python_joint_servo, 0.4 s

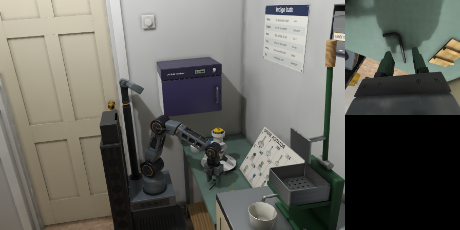R joints 39 11 102 0 67 96, 384 -265 36, 0 -1 -100, 71 -70 0, 44. Torso joints 175. Base. Camera 8 -1577 963, 12 93 -36, 99 -15 -6
arm.servo_j([0.684, 0.187, 1.779, -0.004, 1.172, 1.671])
arm.gripper.move(0.044)
torso.move(0.175)
base.move(0.000, 0.000, 0.000)

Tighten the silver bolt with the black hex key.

arm.servo_j([0.708, 0.207, 1.821, -0.004, 1.111, 1.655])
arm.gripper.move(0.024)
